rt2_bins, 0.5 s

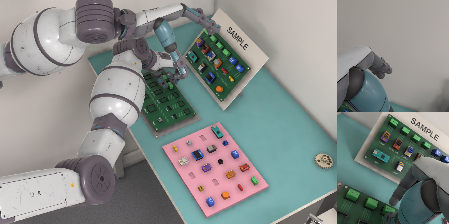R 887 -112 867, 8 -4 -100, 86 -50 9, 5, tips 21 40 153, 23 77 155, 9 54 92. L 709 -326 1266, 21 -72 -66, -97 -10 -21, 119, tips 21 14 152, 30 -130 154, 6 -130 154. Base. Camera 35 -747 1988, 51 38 -77, 60 -80 0

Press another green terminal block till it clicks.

0 116 133 134 143 139 130 243 128 128 128 128 128 128 128 128 128 128 128 128 128 128 128 0 128 128 128 128 128 128 128 128 128 128 128 128
